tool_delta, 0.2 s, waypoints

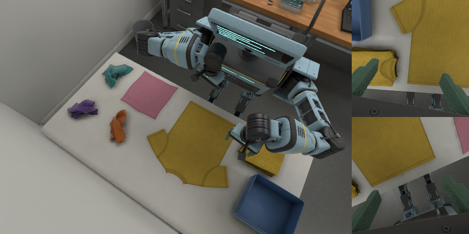R 148 784 508, 0 100 0, -71 0 71, 96. L 261 790 230, 0 100 0, -76 0 65, 96. Base. Camera 1898, 1 91 41, 100 -1 0

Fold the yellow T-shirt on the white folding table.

R479450530501500528489 L515487520500500509489 B500500500
